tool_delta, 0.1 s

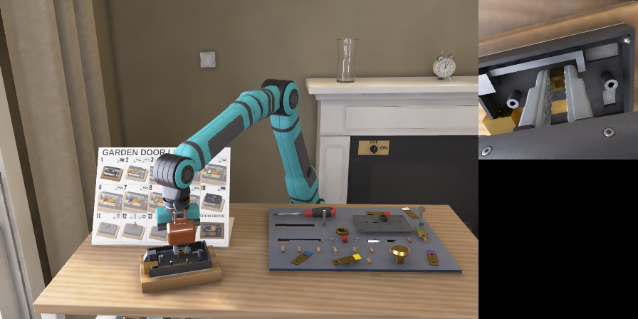R -176 618 1051, 0 100 0, 97 0 23, 15. Camera 681, -1 33 94, 100 3 0

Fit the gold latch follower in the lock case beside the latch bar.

R500500502500500500485
